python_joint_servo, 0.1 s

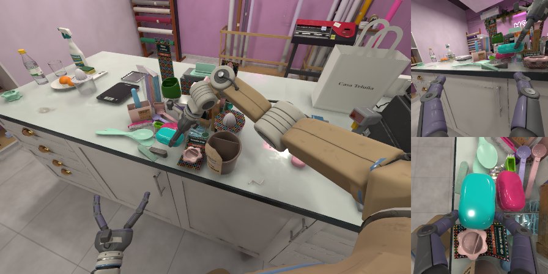R joints 65 11 -33 49 -74 -41 144, 587 -146 96, 36 33 -87, 68 -74 0, 61, tips 0 -45 146, 0 33 146. L joints 3 15 -61 85 44 12 103, 440 89 53, 95 -31 9, -30 -95 -10, 126, tips 0 75 146, 0 -74 147. Torso joints 598. Camera 91 -35 571, 65 -31 -69, -43 -90 0
right.servo_j([1.136, 0.200, -0.582, 0.847, -1.299, -0.707, 2.510])
right.gripper.move(0.061)
right.move_thumb(0.000, -0.045, 0.146)
right.move_index(0.000, 0.033, 0.146)
left.servo_j([0.049, 0.262, -1.057, 1.475, 0.772, 0.202, 1.797])
left.gripper.move(0.126)
left.move_thumb(0.000, 0.075, 0.146)
left.move_index(0.000, -0.074, 0.147)
torso.move(0.598)

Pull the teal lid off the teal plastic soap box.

right.servo_j([1.142, 0.199, -0.580, 0.838, -1.307, -0.706, 2.512])
right.gripper.move(0.046)
right.move_thumb(0.000, -0.014, 0.140)
right.move_index(0.000, -0.008, 0.130)
